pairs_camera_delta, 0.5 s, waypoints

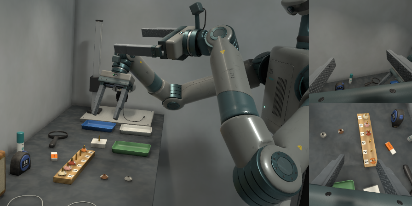R -185 42 1311, -28 92 -27, -92 -18 34, 80. L -59 -174 970, -86 -12 50, 49 -45 74, 128. Camera 523, 9 -97 -22

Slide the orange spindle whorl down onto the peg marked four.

R: position x=+9 y=-6 z=+1 rotation rx=-0.2 ry=+0.2 rz=-0.6 | L: position x=-1 y=+0 z=+0 rotation rx=+0.0 ry=+0.0 rz=+0.0
